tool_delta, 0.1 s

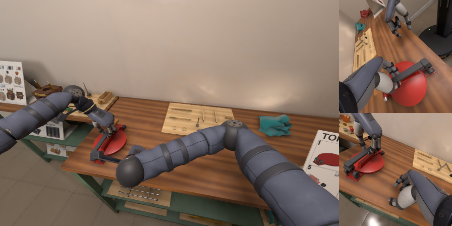R -157 494 266, -34 94 6, 17 0 99, 22, tips 15 21 124, 15 72 126, 6 43 74, -10 40 66, -21 39 60. L -307 475 407, -15 99 4, -98 -15 14, 13, tips 15 -32 124, 24 -60 125, 6 -61 125, -10 -43 56, -22 -42 51. Base. Head 0 40. Camera 561, 0 65 76, 100 0 0

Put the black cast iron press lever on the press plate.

R500500500500500500499t500499500i500500500m500500500r500500499l500500500 L501500502500500500487t502484495i499508497m500507497r500501500l500500500 B500500500 E499500
